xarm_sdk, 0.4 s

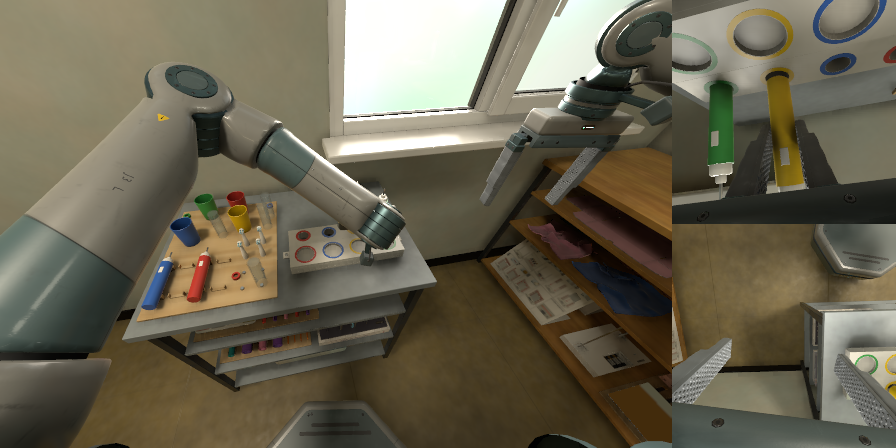R 497 -388 1039, 0 0 -100, 0 100 0, 128. L 630 -67 894, 82 7 -57, -8 100 0, 29. Base. Camera 137 -4 1323, 71 -1 -70, -2 -100 0
right.set_servo_cartesian([497.5, -388.0, 1038.7, -180.0, -0.1, 179.9])
right.set_gripper_position(850)
left.set_servo_cartesian([630.3, -67.5, 893.7, 179.7, 55.1, -175.5])
left.set_gripper_position(191)
base.move(0.0, 0.0, 0.0)

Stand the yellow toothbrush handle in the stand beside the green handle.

right.set_servo_cartesian([497.6, -387.9, 1038.6, -180.0, -0.1, 179.9])
left.set_servo_cartesian([629.7, -67.6, 863.7, 179.7, 55.1, -175.5])
left.set_gripper_position(0)
base.move(-0.1, 0.0, 0.0)
